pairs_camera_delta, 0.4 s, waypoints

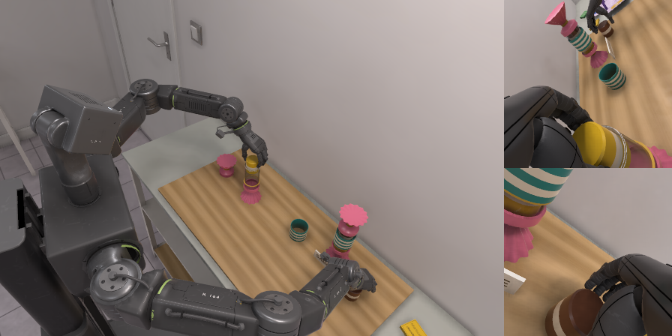R 306 358 1032, -4 72 69, 91 -26 33, 64, tips 13 1 105, 18 78 105, 3 78 105, -10 78 102, -23 79 90. L 2 -22 1204, -4 70 72, -86 -39 34, 41, tips 12 -12 105, 18 -65 105, 3 -65 105, -10 -58 102, -23 -60 92. Base. Camera 1016, 4 -72 -69

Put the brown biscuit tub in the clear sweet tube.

R: position x=+0 y=+1 z=+1 rotation rx=+0.0 ry=+0.1 rz=+0.0 grip=-1 thumb thumb_x=+0 thumb_y=+1 thumb_z=+0 index index_x=+0 index_y=-1 index_z=+0 middle middle_x=+0 middle_y=-2 middle_z=+0 ring ring_x=+0 ring_y=-2 ring_z=+0 little little_x=+0 little_y=+0 little_z=+0 | L: position x=+0 y=+1 z=+1 rotation rx=+0.0 ry=+0.0 rz=-0.1 grip=-15 thumb thumb_x=+1 thumb_y=-12 thumb_z=-1 index index_x=+0 index_y=+6 index_z=+0 middle middle_x=+0 middle_y=+5 middle_z=-1 ring ring_x=+0 ring_y=+0 ring_z=+0 little little_x=+0 little_y=+0 little_z=+0 | base forward=+0 left=+0 turn_left=+0.0
